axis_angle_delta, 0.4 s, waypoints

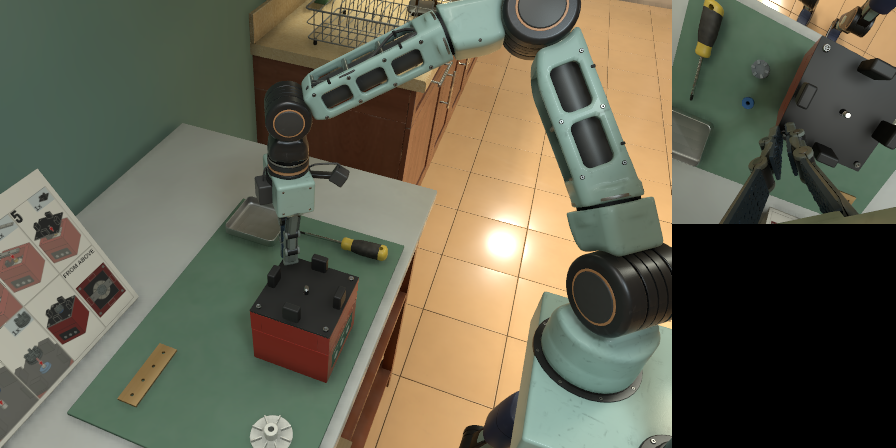R 523 -52 163, 0 0 -100, -65 76 0, 7. Base. Camera 223 575 855, 24 -70 -67, -93 -36 5

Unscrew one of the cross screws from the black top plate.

position: 0.0 0.0 0.0; rotation: 0.00 0.00 1.00 54.7; gripper: 0.0
base: 0.1 0.0 0.0
